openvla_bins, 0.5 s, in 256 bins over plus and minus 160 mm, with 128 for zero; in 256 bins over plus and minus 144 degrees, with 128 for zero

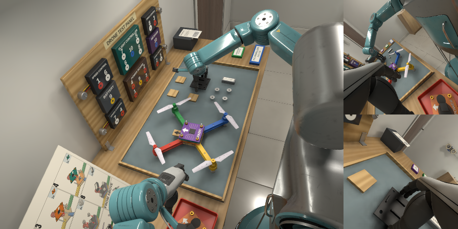R 137 -156 1119, 12 64 76, 39 -74 55, 88, tips 15 -4 124, 21 98 125, 4 99 125. L 12 212 608, 11 65 75, -40 72 -57, 96, tips 15 12 123, 21 -104 125, 4 -106 125. Base. Camera 778, -11 -65 -75

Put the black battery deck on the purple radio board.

128 128 128 128 128 128 164 128 138 129 128 122 129 128 126 128 128 128 128 128 128 128 255 128 128 128 128 128 128 128 128 128 128 128 128
